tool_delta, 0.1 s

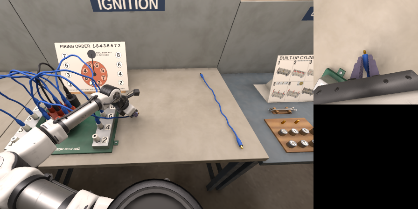R -120 589 482, 30 91 29, 70 0 -72, 15. Base. Head -2 47. Camera 634, 0 73 68, 100 0 0

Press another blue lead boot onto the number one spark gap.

R503504455497498510485 B500500500
